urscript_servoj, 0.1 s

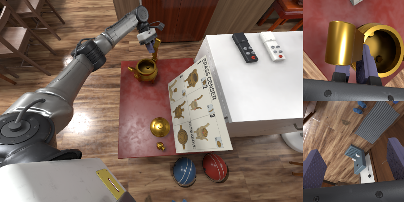R joints 23 122 -14 125 121 -83 23, 305 -457 468, 0 0 -100, 0 -100 0, 94. L joints 55 42 -41 50 96 -98 -84, 599 408 180, -9 -63 -77, -98 -6 17, 13. Torso joints 418. Base. Head 44 68. Camera 201 39 742, 27 26 -93, 69 -72 0
servoj([0.3930, 2.1253, -0.2359, 2.1746, 2.1071, -1.4498, 0.3944]) # right
rq_move(0) # right
servoj([0.9632, 0.7397, -0.7229, 0.8684, 1.6668, -1.7030, -1.4641]) # left
rq_move(219) # left
set_torso([0.418])
set_base([0.000, 0.000, 0.0000])
set_head([0.7605, 1.1818])

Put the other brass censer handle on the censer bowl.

servoj([0.9582, 0.7352, -0.7229, 0.8593, 1.6641, -1.6966, -1.4742]) # left
rq_move(254) # left
set_base([0.000, 0.000, 0.0001])
